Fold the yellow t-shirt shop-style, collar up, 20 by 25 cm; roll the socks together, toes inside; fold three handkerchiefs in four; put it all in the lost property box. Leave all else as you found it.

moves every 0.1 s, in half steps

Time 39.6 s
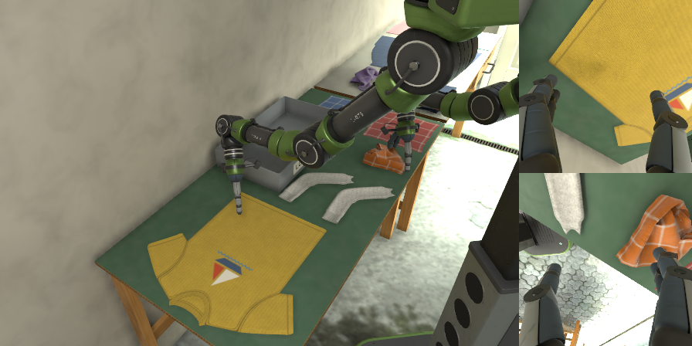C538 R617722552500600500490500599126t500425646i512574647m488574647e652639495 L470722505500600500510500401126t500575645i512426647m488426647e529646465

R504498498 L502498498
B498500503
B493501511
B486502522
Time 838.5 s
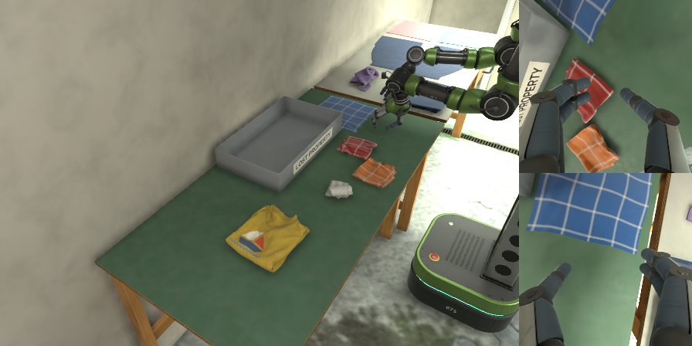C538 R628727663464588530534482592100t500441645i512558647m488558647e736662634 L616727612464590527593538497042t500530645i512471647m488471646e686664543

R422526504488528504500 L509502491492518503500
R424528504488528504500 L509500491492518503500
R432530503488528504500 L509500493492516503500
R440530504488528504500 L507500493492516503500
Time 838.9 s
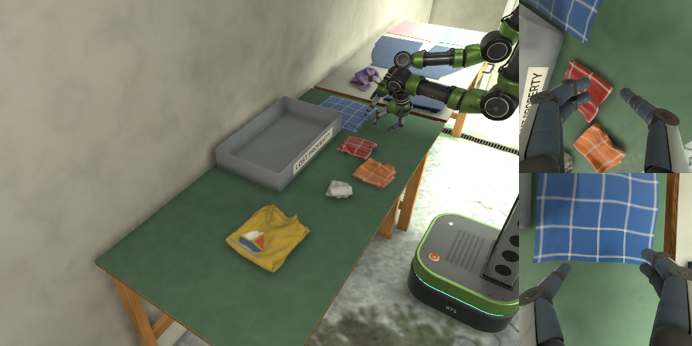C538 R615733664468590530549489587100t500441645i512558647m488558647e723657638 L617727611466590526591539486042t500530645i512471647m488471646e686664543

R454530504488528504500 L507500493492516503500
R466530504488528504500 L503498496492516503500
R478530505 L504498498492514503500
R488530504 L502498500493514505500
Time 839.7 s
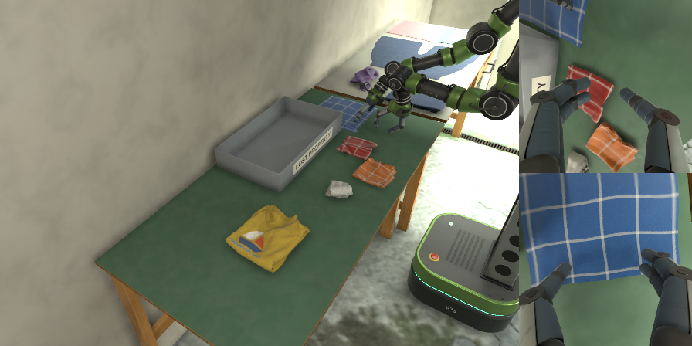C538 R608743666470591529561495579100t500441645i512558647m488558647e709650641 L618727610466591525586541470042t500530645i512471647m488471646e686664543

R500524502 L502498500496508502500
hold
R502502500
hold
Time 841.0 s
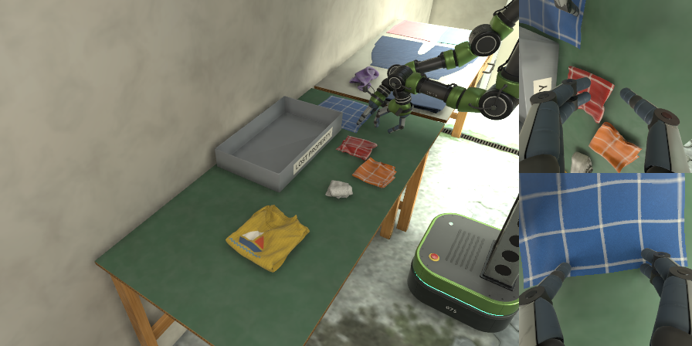C538 R612746663470591528562496579100t500440645i512558647m488558646e712652640 L618727610466591525585541467042t500530645i512471647m488471646e686664544

R545500470m500500501
R550500467
R556500463
R559502460
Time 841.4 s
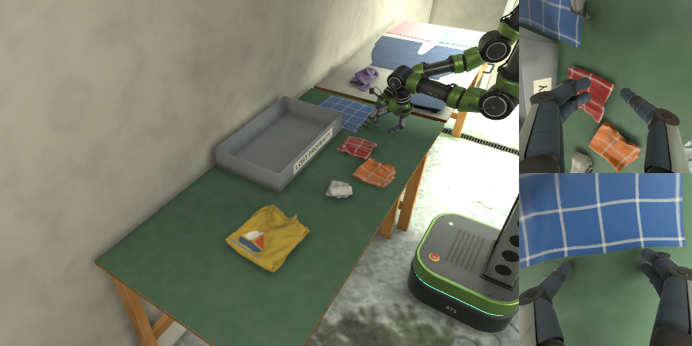C538 R619746658470591529561496579100t500441645i512558647m488559647e722657636 L618727610466591525585541467042t500530645i512471647m488471646e686664544

R561502458
R565502455
R567502453
R568502453
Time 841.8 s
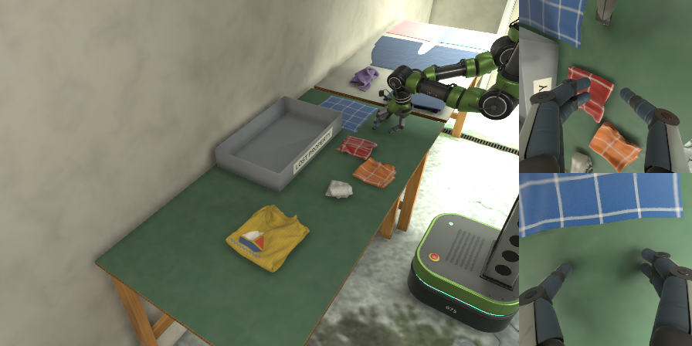C538 R628746651470591529561496579100t500441645i512558647m488558647e734661632 L618727610466591525585541467042t500530645i512471647m488471646e686664544

R568502453
R568502453t500500501m500499500
R568502453
R569502455
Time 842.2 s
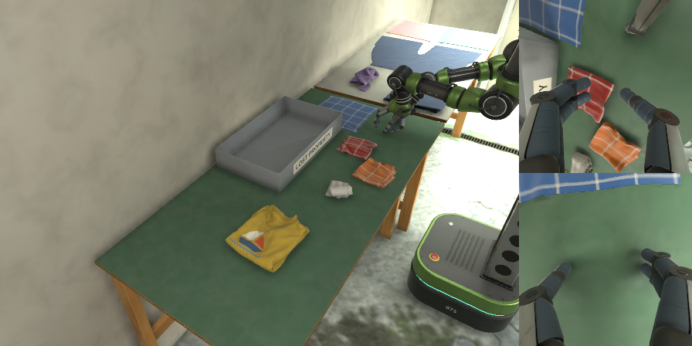C538 R638746644470591529561496579100t500440646i512558647m488558647e746664629 L618727610466591525585541467042t500530645i512471647m488471646e686664544

R567502455
R563502458t500502500i500499500m500498500
R559502460t500507501i500495501m500495501
R556502463t500511501i500492501m500492501
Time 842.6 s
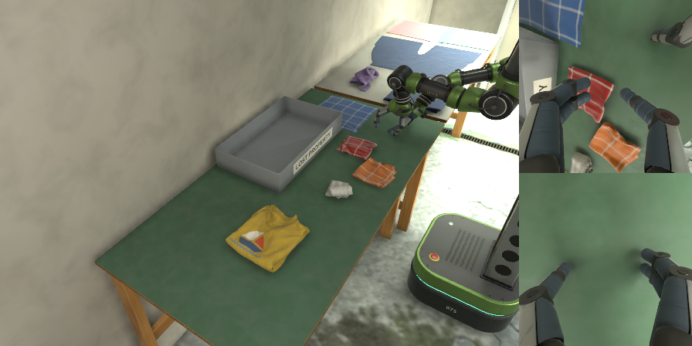C538 R648746637470591529562496579098t500442646i512557647m488557647e756665627 L618727610466591525585541467042t500530645i512471647m488471646e686664544

R550502467t500510501
R546504470t500505500i500497500m500497500
R541504475t500499500i500501500m500501500
R535504477t500496499i500503499
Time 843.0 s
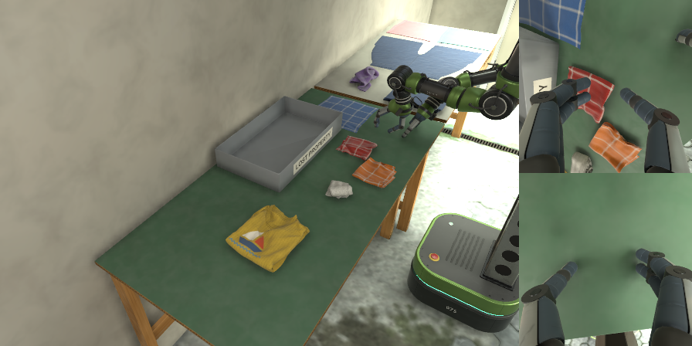C538 R655745632470591529561496579085t500449647i512551648m488552647e763664627 L618727610466591525585541467042t500530645i512471647m488471646e686664544

R528504482t500495499i500504499m500503499
R522504485i500504499
R519504489t500497500m500502500 L502500498
R515504492t500497500i500502500m500502500
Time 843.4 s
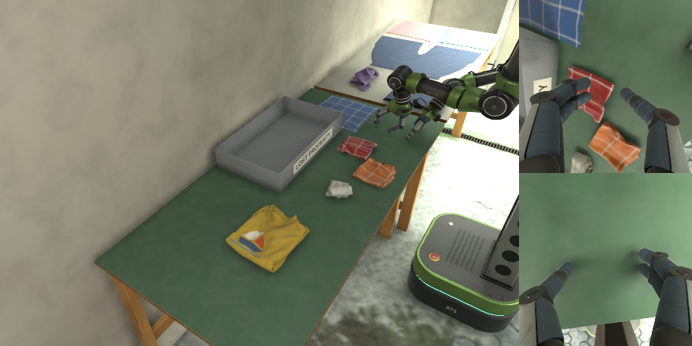C538 R658746629470591529561496579093t500445646i512555647m488555646e767664627 L618727610466591525585541467042t500530645i512471647m488471646e686664544

R511502494i500502500
hold
Rm500501500
hold
Rt500499500
hold
R502492504t500507500i500493500m500493500
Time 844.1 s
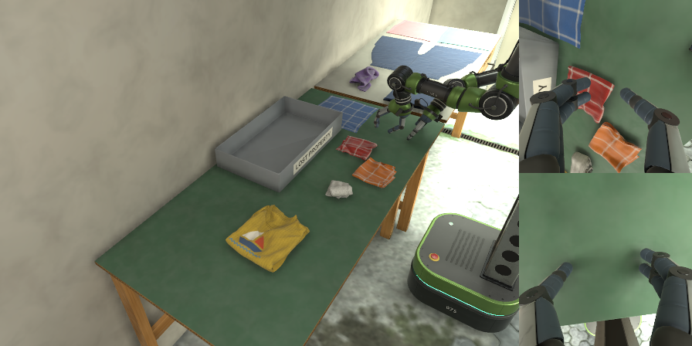C538 R659746629470591528561496579097t500443646i512557647m488556647e768664627 L618727610466591525585541467042t500530645i512471647m488471646e686664544

R500472514t500514500i500488500m500488500
R493456523t500520500i500484500m500484500
R487448528t500518499i500486500m500485500
R482454529498504498500t500501500i500499500m500498500
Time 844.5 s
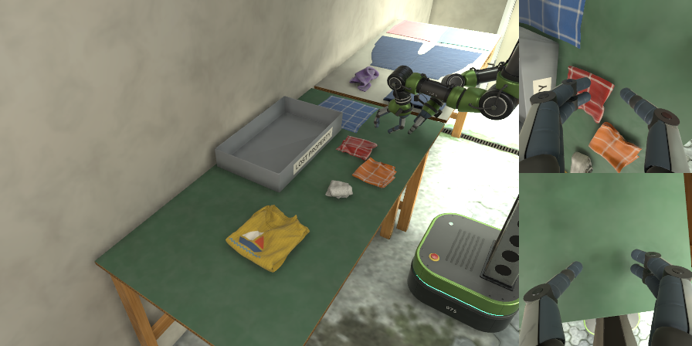C538 R658741632470591528561495579065t500460646i512542647m488542647e768664626 L618727610466591525585541467042t500530645i512471647m488471646e686664544

R473464528494512497500t500503500i500495500m500494500
R467472526490518497500t500510500i500488500m500488500
R461478527488522498500t500512500i500488500m500488500
R461482529487524496500t500512500i500488500m500488500
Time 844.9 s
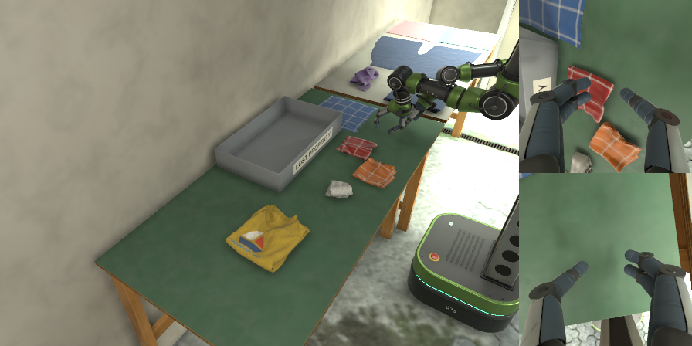C538 R653736636474593526567498574047t500469646i512533647m488532647e764664626 L618727610466591525585541467042t500530645i512471647m488471646e686664544

R456482532487526496500t500505500i500494500m500495500
R463486527490522497500t500505500i500494500m500495500 L502498500
Rt500503499i500498499m500498499
Rt500509497i500493498m500493498
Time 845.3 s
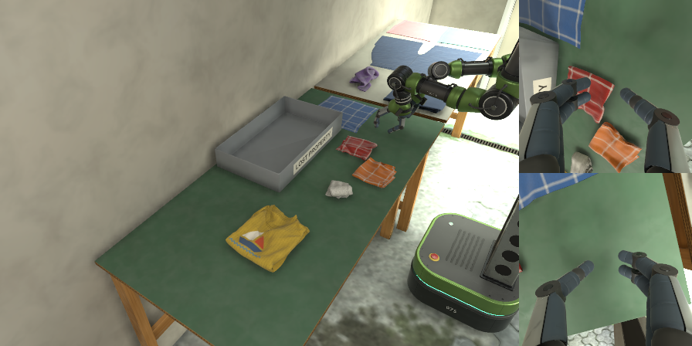C538 R647733641478595523576501565034t500475646i512526647m488526647e757665627 L618727610466591525585541467042t500530645i512471647m488471646e686664544

R500498502t500501500i500498500m500499500
R502498500500500500500t500505499i500495499m500496500
Rt500496502i500500501m500500501
Rt500497501
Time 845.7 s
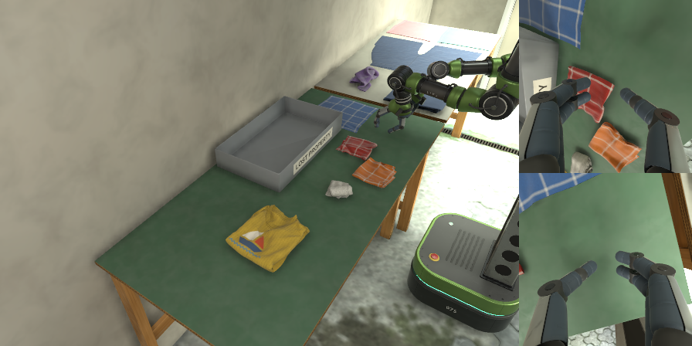C538 R647733641479595523576501565026t500479645i512522646m488522646e756665627 L618727610466591525585541467042t500530645i512471647m488471646e686664544

hold
R502506500e500508500 L502506500e498508500
R502522500e500524500 L502522500e500524500
R502540500e500542500 L502540500e500542500
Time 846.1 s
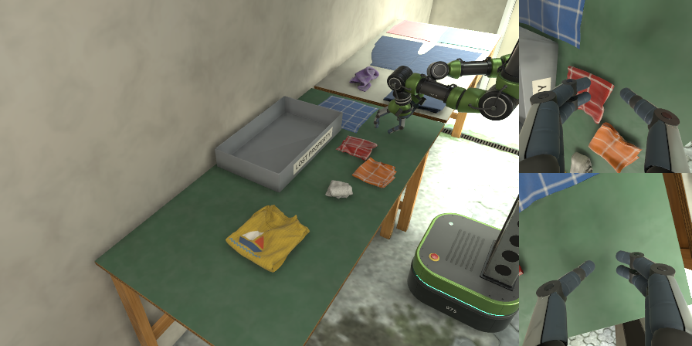C538 R647734641479595523576501565030t500476646i512523647m488523646e756666627 L618728610466591525585541467042t500530645i512471647m488471646e686665544

R502552500e498554500 L502552500e500554500
R500550500e500552500 L502550500e500552500
R500536500e500538500 L502536500e500538500
hold
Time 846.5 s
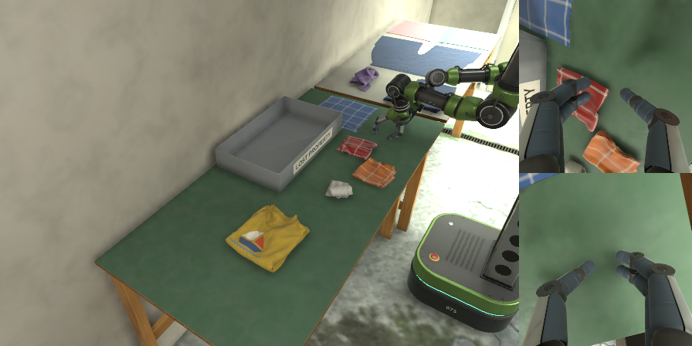C538 R647742641479595523576501565030t500476646i512523647m488523646e756674627 L618736610466591525585541467042t500530645i512471647m488471646e686673544

hold
L502500498
hold
hold
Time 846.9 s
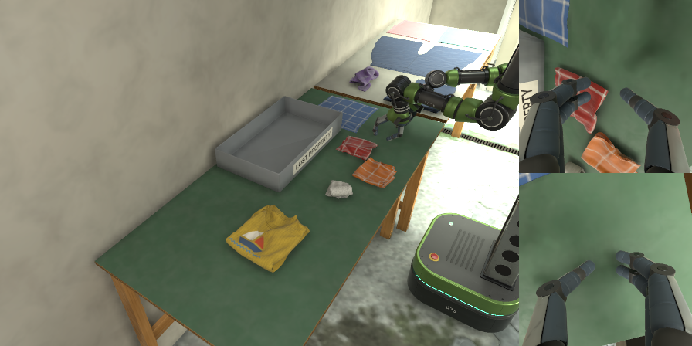C538 R647743641479595523576501565030t500476646i512523647m488523646e756674627 L618737610466591525585541467042t500530645i512471647m488471646e686674544

hold
R478488515496508499500
R452476532490516497500
R431468545486522498500
R426468550483524496500
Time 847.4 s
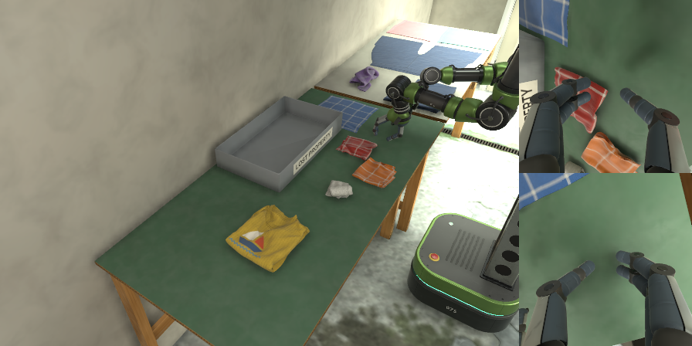C538 R641741645481596520580503559030t500476646i512523647m488523646e750674628 L618737610466591525585541467042t500530645i512471647m488471646e686674544

R428472550483524496500
R432476547483524496500
R435482545483526496500
R439488542483524496500
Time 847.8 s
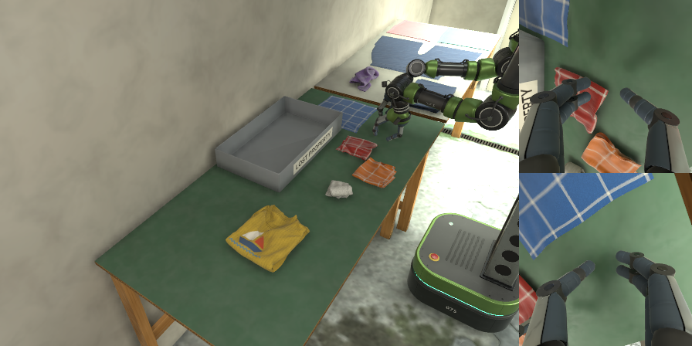C538 R629737653486598513588507548030t500476646i512523647m488523646e736672632 L618737610466591525585541467042t500530645i512471647m488471646e686674543

R439494542487522496500
R439500542489518495500
R439506542491516493500
R439510540493514493500
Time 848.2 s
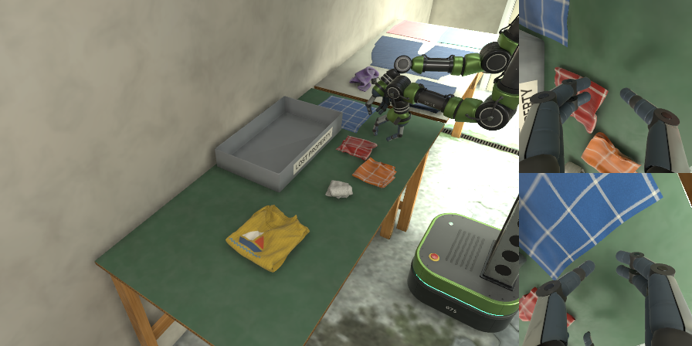C538 R619737660490599508593507537030t500476646i512523647m488523646e723667637 L618737610466591525585541467042t500530645i512471647m488471646e686674543

R442514538493514493500
R448516535493514493500
R459516529493514493500
R471516522493514493500
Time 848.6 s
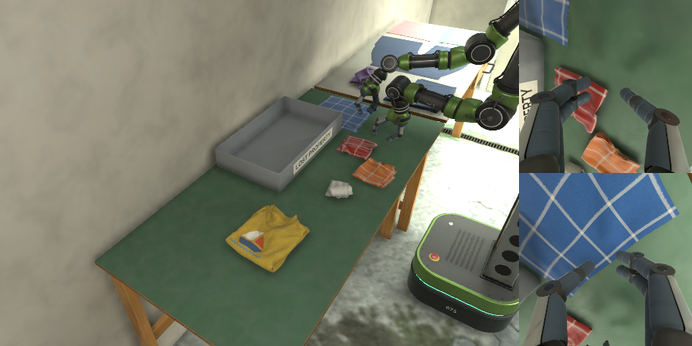C538 R611739665494600504595504530030t500476646i512523647m488523646e709660643 L618737610466591525585541467042t500530645i512471647m488471646e686674543

R483516512495510495500
R491516507498506496500
R496518502498504496500
R498520502
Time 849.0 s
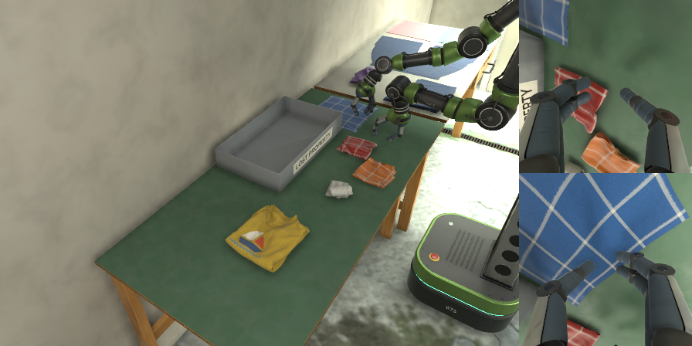C538 R608743667498600502597501524030t500476646i512523647m488523646e702654645 L618737610466591525585541467042t500530645i512471647m488471646e686674543

R500522500498502498500
R500520500498502498500
R502514500
hold
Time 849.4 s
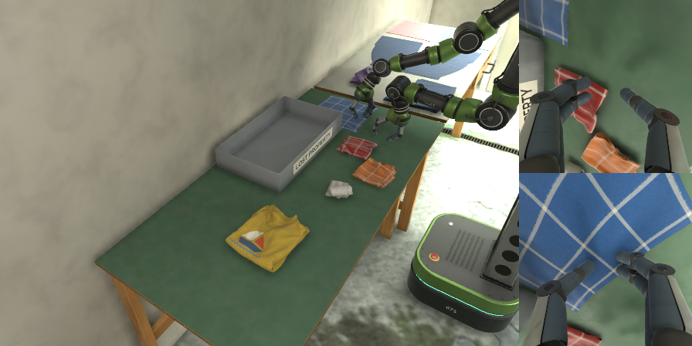C538 R607746668499600500597501523030t500476646i512523647m488523646e698650647 L618737610466591525585541467042t500530645i512471647m488471646e686674543

hold
hold
hold
R509504495m500501501
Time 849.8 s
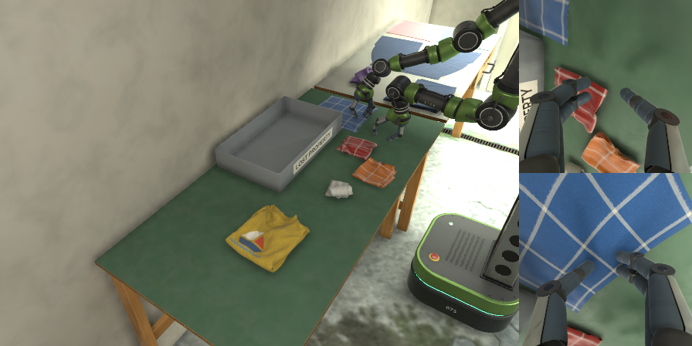C538 R607746668500600500597500523030t500476646i512523647m488522646e697650647 L618737610466591525585541467042t500530645i512471647m488471646e686674543

R515504492
R521504487
R528504482
R533504478m500503501
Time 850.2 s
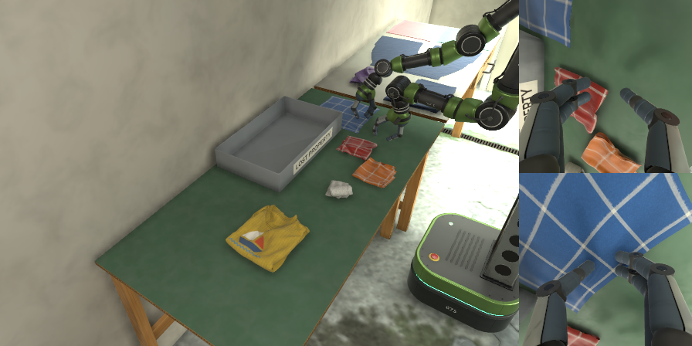C538 R609746666499600500597501523029t500476646i512522646m488521646e701653646 L618737610466591525585541467042t500530645i512471647m488471646e686674543

R537504475i500502500
R530504480m500504501
R521504487
hold
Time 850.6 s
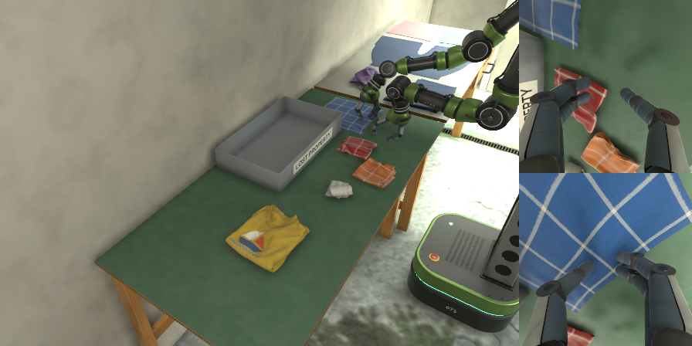C538 R613746663499600500597501523029t500476646i512523646m488522646e707658643 L618737610466591525585541467042t500530645i512471647m488471646e686674543

Ri500501501m500504501
Rm500505501
hold
R511504494
R521504487
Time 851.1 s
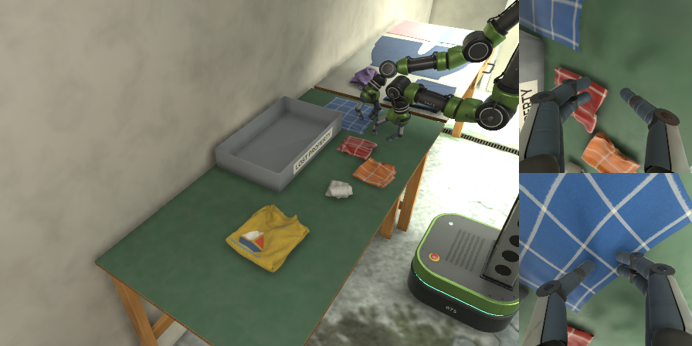C538 R613746663499600500597500523030t500476646i512522647m488523646e707659643 L618737610466591525585541467042t500530645i512471647m488471646e686674543

R530504480
R537504475i500502501m500503502
R543504470
R548504468
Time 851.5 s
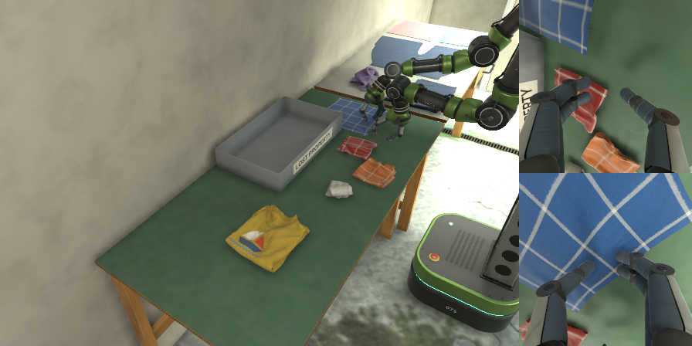C538 R618746659499600500597501523030t500476646i512523647m488523647e713663640 L618737610466591525585541467042t500530645i512471647m488471646e686674543

R550504465
R552506463
R554506463
R558506462
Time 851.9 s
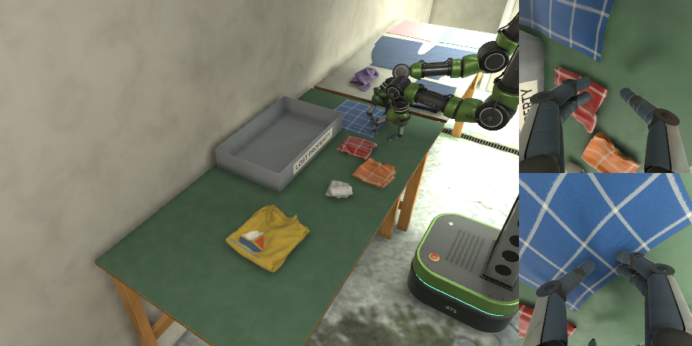C538 R625746654499600500597501523030t500476646i512523647m488523647e722667636 L618737610466591525585541467042t500530645i512471647m488471646e686674543

R559506460i500501500
R559506460m500504501
R557506460
R558506462
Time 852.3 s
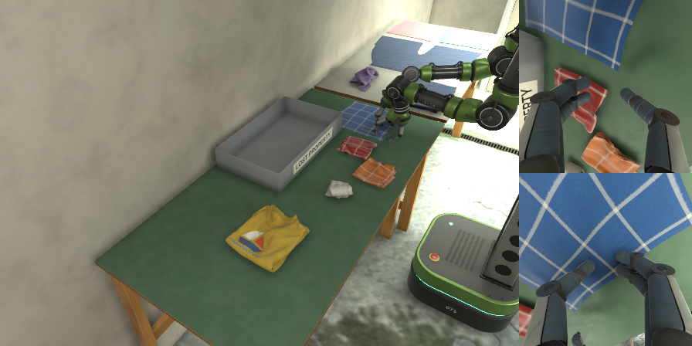C538 R634746648499600500597501523030t500476646i512523647m488522647e732671633 L618737610466591525585541467042t500530645i512471647m488471646e686674543

R556506463
R556506463
R552504463i500502500
R550504465
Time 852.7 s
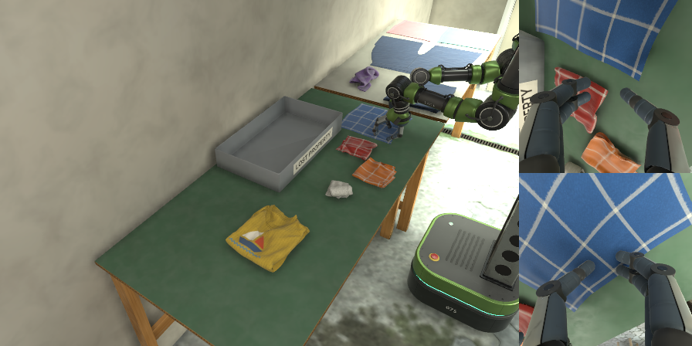C538 R641746642499600500597501523030t500476646i512523647m488523647e741673630 L618737610466591525585541467042t500530645i512471647m488471646e686674544

R546504468
R543506472i500501500m500505501
R539506475
R535504477
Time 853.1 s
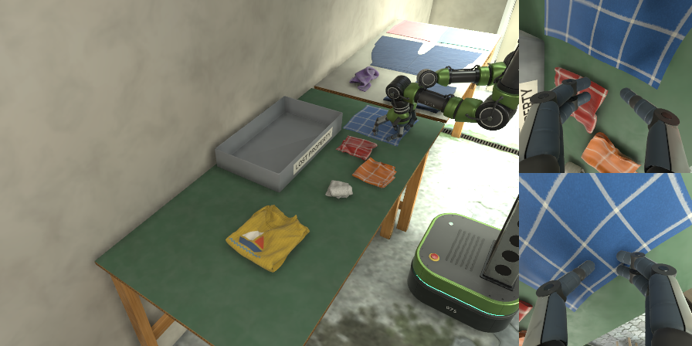C538 R647746638499600500597501523031t500476646i512524646m488523646e748674628 L618737610466591525585541467042t500530645i512471647m488471646e686674544

R528504482
Ri500500501
Ri500499500
hold
Rm500503501
hold
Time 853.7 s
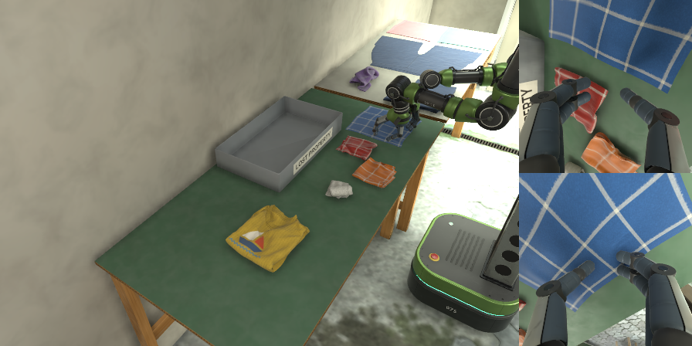C538 R649746636499600500597501523031t500476646i512523646m488524646e751674628 L618737610466591525585541467042t500530645i512471647m488471646e686674544

hold
R506494497502498502500
R508484497502496504500
R506472497505494505500
R504468499505494507500m500499500
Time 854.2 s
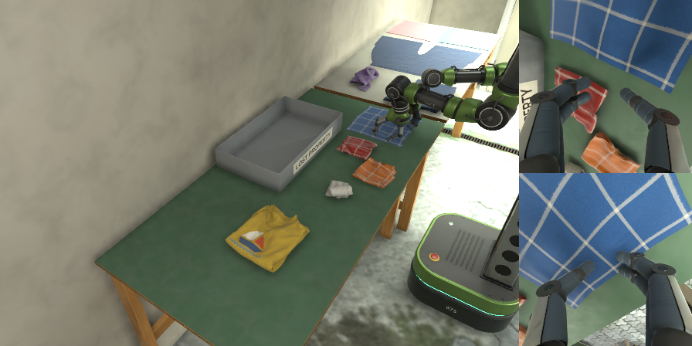C538 R650744636498600502597502525032t500476646i512523646m488526647e753674627 L618737610466591525585541467042t500530645i512471647m488471646e686674544

R502474500m500497499
hold
hold
Rm500499500
hold
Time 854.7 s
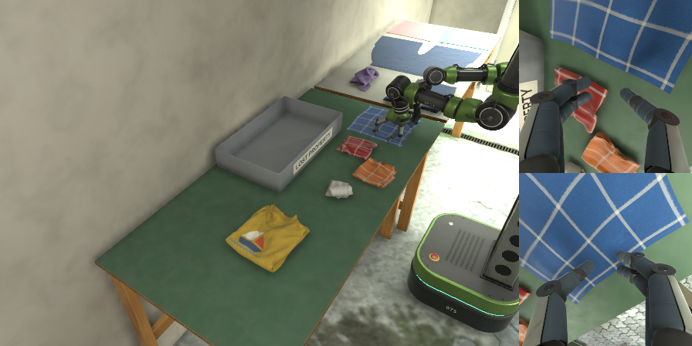C538 R650741636496600503596503527030t500476646i512523646m488523647e754674627 L618737610466591525585541467042t500530645i512471647m488471646e686674544

hold
R504496512504486501500t500494500i500506500m500506500 L500498502
R505492526508472503500 L499498504498502500500
R505490536510460503500m500505500 L499498506498502498500
R505490540510456503500 L499500506
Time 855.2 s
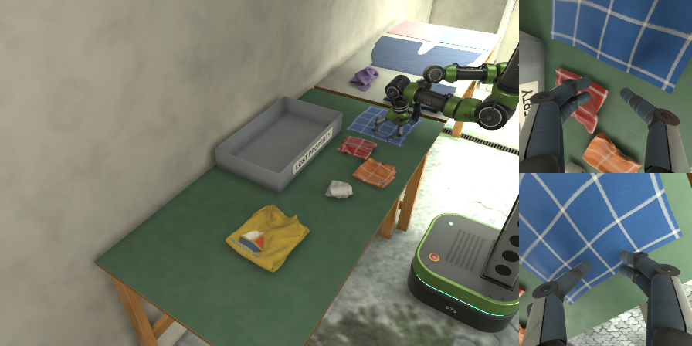C538 R650741639494600506593503538041t500470646i512528647m488528647e754674627 L618737611466591525585541466042t500530645i512471647m488471646e685674544

R503490540510456503500 L499500506498502498500
R505490540511456505500 L499500506
R505490538513456504500 L499498508498502498500
R505490538513456504500 L499498508498502498500
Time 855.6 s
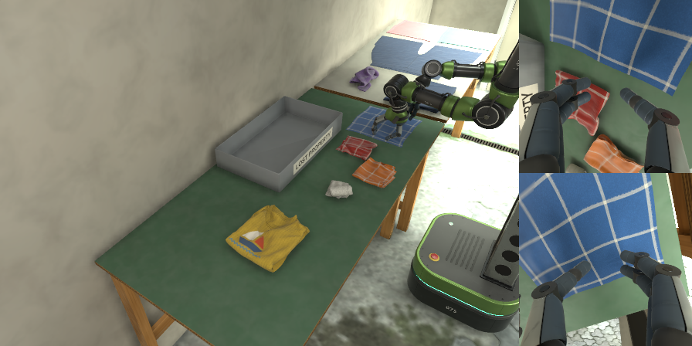C538 R651739646491599510580502559042t500470646i512529647m488529647e753674628 L617737612467591524585540465042t500530645i512471647m488471646e684674546

R503492536512456502500 L497498510
R502494534510456503500 L497500508498502498500
R502494532510456503500 L497500510498502498500
R502494530510456503500 L499500510
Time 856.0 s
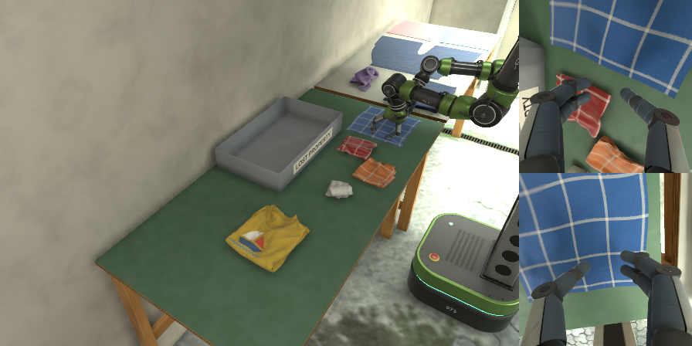C538 R651738652486598513563499577042t500470646i512529647m488529647e751674629 L617737613469592523585538464042t500530645i512471647m488471646e682673547

R502494530512456502500 L499498510498502498500
R502496528512456502500 L499498510
R502496528512456502500 L497498510498504498500
R499498526512456502500 L497500510
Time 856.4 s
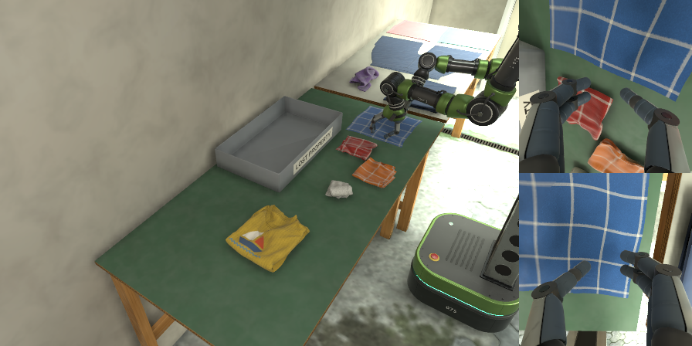C538 R651737657481597516542494590042t500470646i512529647m488529647e749674630 L616737615470593523585537462042t500530645i512471647m488471646e680673549

R499498524510456499500 L498500512498504498500
R499498522510456497500 L498500512498502498500
R497498521509456493500 L498500512496502497500
R499500520509458493500 L498500512496504497500
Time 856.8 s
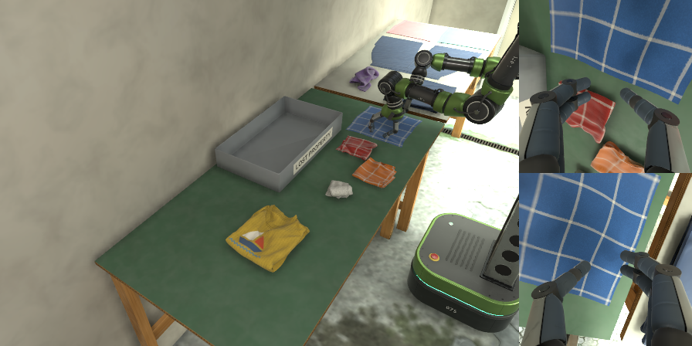C538 R651737660478596516522489597042t500470646i512529647m488529647e745673633 L616738617471593522584536460042t500530645i512471647m488471646e678672552

R497500521509458493500 L500500514496504497500
R499502520507458491500 L498500516496504497500
R496500519509458491500 L500502516
R498500518509458491500 L498502516496502497500
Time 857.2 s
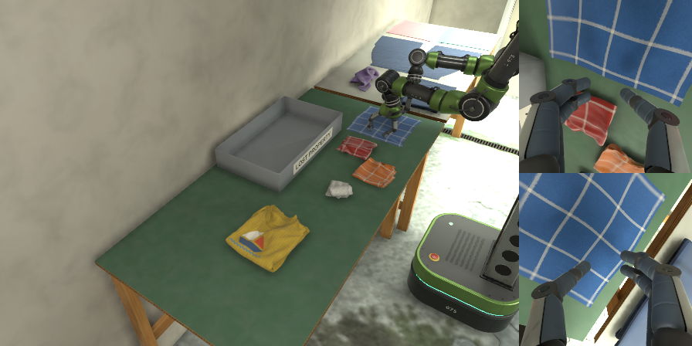C538 R650738664478596515494483598042t500470646i512529647m488529647e739672636 L615738620473594520584533457042t500530645i512471647m488471646e676672555

R496500519509458493500 L498504516498504496500
R496502517507458493500 L498504516495504495500
R496502517509458493500 L500504518
R496504515509458491500 L498502518496504497500
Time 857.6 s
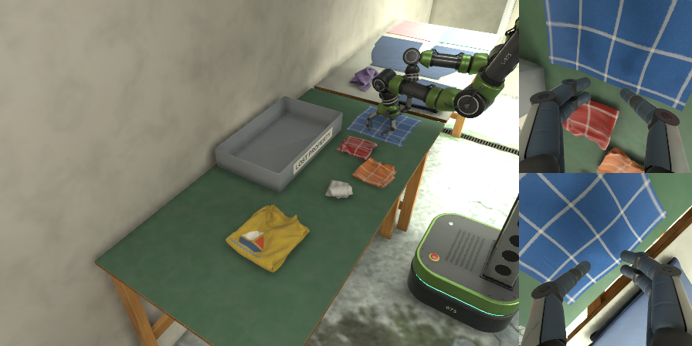C538 R649738667479597515471479593042t500470646i512529647m488529647e734671638 L615739623476595518584530455042t500530645i512471647m488471646e673670558

R496504515509458493500 L500504518496504497500
R496504513509458491500 L499504520496504497500
R496504513509458493500 L501506520
R495504511509458493500 L499504520498502496500
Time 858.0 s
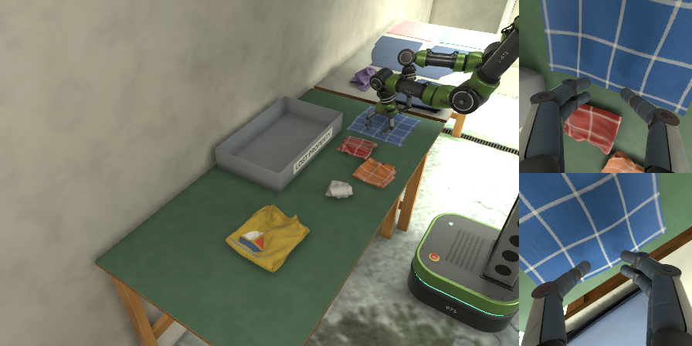C538 R648739669480597515448477582042t500470646i512529647m488529647e729669640 L615740626478596516584527453042t500530645i512471647m488471646e670669562

R495506511509458493500 L499504520498502496500
R495506509509460493500 L499504520496504497500
R497504504505470493500
L501502508498502498500
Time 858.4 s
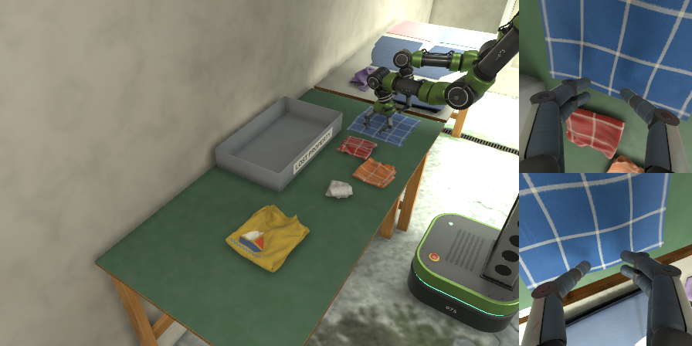C538 R647740671480597515432476569042t500470646i512529647m488529647e725667641 L614741629480597515584525451042t500530645i512471647m488471646e667667566

hold
hold
hold
R502506500495500493500 L502506502495500493500
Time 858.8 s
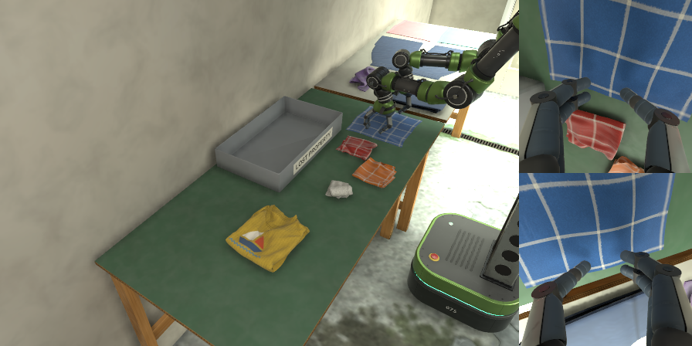C538 R647740671481597514429476566042t500470646i512529647m488529647e724667641 L614741630481597514584524451042t500530645i512471647m488471646e667666567

R500516502490500485500 L502514504490500485500
R498522502485500480500 L501520506485500480500
R498524502485500478500 L501524506483500478500
R498524502483500478500 L501524506483500476500
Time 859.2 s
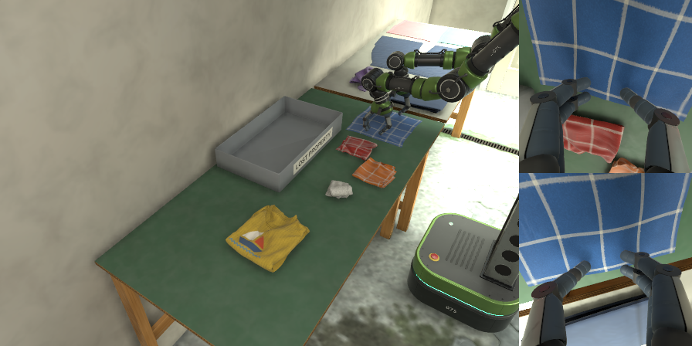C538 R647744671490599507427487567042t500470646i512529647m488529647e716663645 L615744630490599507585513450042t500530645i512471647m488471646e661662573

R500522502485500478500 L503522506485500478500
R502514500488500483500 L504512503490500483500
L504508499
hold
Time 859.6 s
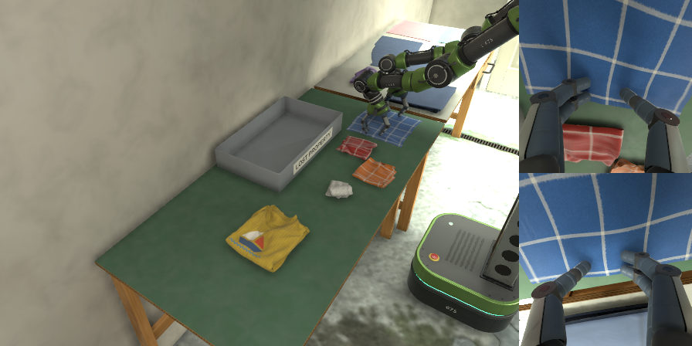C538 R647746672500600500426500567042t500470645i512529646m488529646e706656650 L615746631500600500586500449041t500529645i512471646m488472646e652653582

hold
Lt500501501m500499501
hold
Rt500505500i500495500m500496500 Lt500496500i500505500m500504500
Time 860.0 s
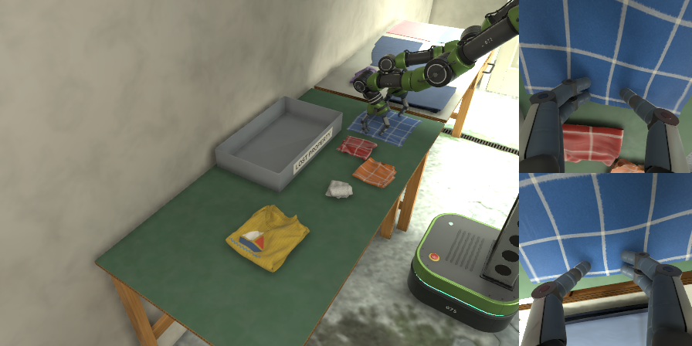C538 R647746672500600500426500567042t500470646i512529646m488529646e706656650 L615746631500600500586500449041t500529646i512471646m488471646e652653582

Lt500495500
Rt500505500m500496500
Rt500505500i500495500m500496500 Lt500495500i500505500m500504500
Rt500505500m500496500 Lt500495500m500504500
